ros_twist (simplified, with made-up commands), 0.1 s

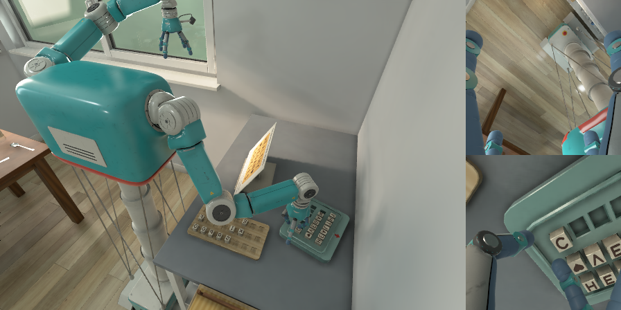R 121 -662 75, -2 0 -100, -4 -100 0, 28, tips 0 -21 123, 96 0 109, 0 21 123, -96 0 109. L 419 -16 568, 0 0 -100, 0 -100 0, 126, tips 0 73 123, 73 0 123, 0 -73 123, -73 0 123. Base. Camera -476 -656 894, 70 30 -65, 39 -92 0

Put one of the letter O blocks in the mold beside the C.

right_twist: {linear: {x: -0.063, y: 0.160, z: 0.007}, angular: {x: 0.04, y: -0.01, z: 0.71}}
right_gripper: {position: 0.028}
right_thumb: {thumb_x: 0.000, thumb_y: 0.000, thumb_z: 0.000}
right_index: {index_x: 0.000, index_y: 0.000, index_z: 0.000}
right_middle: {middle_x: 0.000, middle_y: 0.000, middle_z: 0.000}
right_ring: {ring_x: 0.000, ring_y: 0.000, ring_z: 0.000}
left_twist: {linear: {x: 0.000, y: 0.000, z: 0.000}, angular: {x: 0.00, y: 0.00, z: 0.00}}
left_gripper: {position: 0.126}
left_thumb: {thumb_x: 0.000, thumb_y: 0.000, thumb_z: 0.000}
left_index: {index_x: 0.000, index_y: 0.000, index_z: 0.000}
left_middle: {middle_x: 0.000, middle_y: 0.000, middle_z: 0.000}
left_ring: {ring_x: 0.000, ring_y: 0.000, ring_z: 0.000}
cmd_vel: {linear: {x: 0.000, y: 0.000}, angular: {z: 0.00}}
